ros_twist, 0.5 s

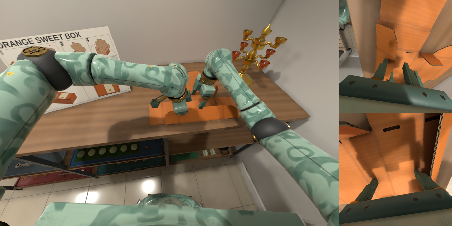R 587 -121 16, -3 20 -98, -98 -18 0, 99. L 507 -43 50, 28 -22 -93, 96 17 24, 40. Base. Head 2 54. Camera 189 2 445, 59 2 -81, 3 -100 0

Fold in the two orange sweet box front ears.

right_twist: {linear: {x: 0.000, y: 0.000, z: 0.000}, angular: {x: 0.00, y: 0.00, z: 0.00}}
right_gripper: {position: 0.100}
left_twist: {linear: {x: -0.109, y: 0.087, z: -0.001}, angular: {x: 0.14, y: 0.33, z: 0.04}}
left_gripper: {position: 0.040}
cmd_vel: {linear: {x: 0.000, y: 0.000}, angular: {z: 0.000}}
head: {pan: 0.00, tilt: 0.00}
